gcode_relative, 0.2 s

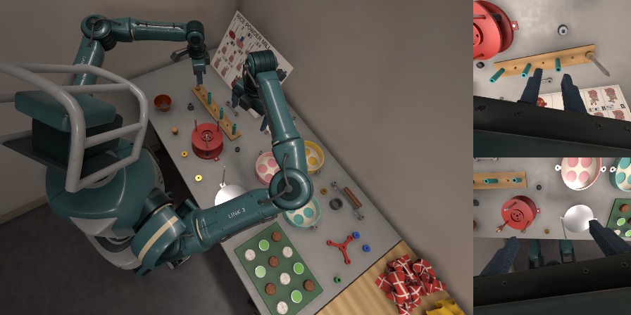R 451 -116 382, 0 0 -100, 0 -100 0, 110. L 539 211 224, 1 -2 -100, 58 81 -1, 31. Base. Camera 54 -354 1020, 37 23 -90, 68 -73 9

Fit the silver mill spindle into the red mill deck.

T2 G91 G1 X27.2 Y36.9 Z-6.9 A0.3 B0.3 C8.6 S31.1
